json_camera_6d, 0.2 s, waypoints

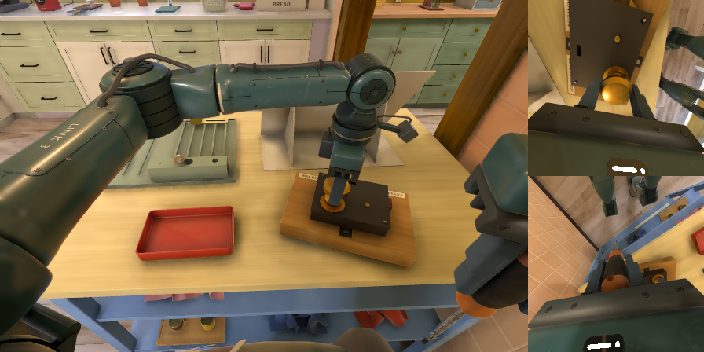R 190 89 204, 0 75 66, -93 -24 28, 33. L 141 24 493, 0 74 68, -30 64 -70, 49. Base. Head 19 42. Camera 469, 0 -74 -67
{"right": {"position": [0.190, 0.089, 0.204], "rotation": [-0.367, 0.614, -0.699, -0.930, -0.241, 0.277], "gripper": 0.033}, "left": {"position": [0.141, 0.024, 0.493], "rotation": [0.955, 0.200, -0.218, -0.296, 0.645, -0.705], "gripper": 0.049}, "base": [0.000, 0.000, 0.000], "head": [0.340, 0.733]}

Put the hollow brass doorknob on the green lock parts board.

{"right": {"position": [0.190, 0.089, 0.204], "rotation": [-0.371, 0.614, -0.697, -0.929, -0.244, 0.279], "gripper": 0.000}, "left": {"position": [0.141, 0.011, 0.482], "rotation": [0.956, 0.195, -0.220, -0.294, 0.647, -0.703], "gripper": 0.039}, "base": [0.000, 0.000, 0.000], "head": [0.338, 0.732]}
